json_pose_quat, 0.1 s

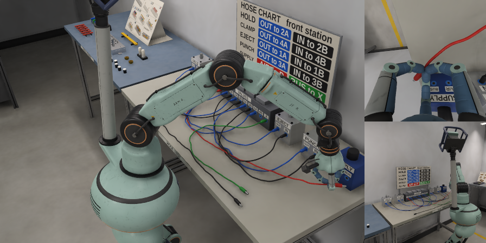R 458 -437 77, 12 -8 -99, 62 79 1, 1, tips 0 -11 133, 8 4 132, -4 4 133. Base. Camera -381 -1052 1004, 37 74 -56, 87 -48 -7
{"arm": {"position": [0.458, -0.437, 0.077], "rotation": [0.072, 0.326, 0.942, -0.018], "gripper": 0.001, "thumb": [0.000, -0.011, 0.133], "index": [0.008, 0.004, 0.132], "middle": [-0.004, 0.004, 0.133]}, "base": [0.000, 0.000, 0.000]}

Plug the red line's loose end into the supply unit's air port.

{"arm": {"position": [0.460, -0.431, 0.076], "rotation": [0.073, 0.251, 0.965, -0.012], "thumb": [0.000, 0.001, 0.124], "index": [-0.006, -0.004, 0.120], "middle": [0.011, -0.007, 0.119]}}
